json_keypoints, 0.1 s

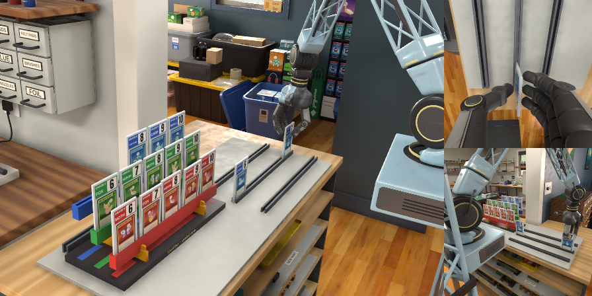R 554 -321 126, 7 0 -100, 100 -6 7, 16, tips 0 -21 176, 30 18 178, 0 19 178, -30 19 178. Base. Camera 92 1245 743, 39 -83 -40, -89 -45 5
{"arm": {"points": [545.2, -320.4, 246.1, 536.0, -319.4, 125.1, 572.3, -321.8, 127.8], "thumb": [0.0, -21.2, 175.5], "index": [30.3, 17.8, 178.0], "middle": [0.0, 18.6, 177.8], "ring": [-30.3, 19.1, 177.8]}, "base": [0.0, 0.0, 0.000]}

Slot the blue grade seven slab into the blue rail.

{"arm": {"points": [544.9, -320.2, 220.9, 539.6, -319.8, 100.1, 568.9, -321.6, 102.4], "thumb": [0.0, -16.2, 173.5], "index": [30.3, 15.8, 177.0], "middle": [0.0, 15.6, 176.8], "ring": [-30.3, 17.1, 176.8]}, "base": [-0.1, 0.0, 0.000]}
